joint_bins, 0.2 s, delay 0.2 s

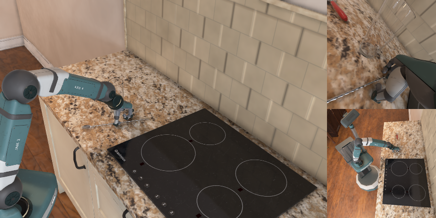R joints -61 17 106 23 0, 317 492 -6, -3 -5 -100, 48 87 -6, 22, tips 16 21 107, 17 72 107, 6 43 74. Torso joints 491. Camera 642 -645 879, -11 82 -57, 99 15 3

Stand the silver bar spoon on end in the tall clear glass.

128 128 127 130 128 59 128 128 128 128 128 128 128 128 128 128
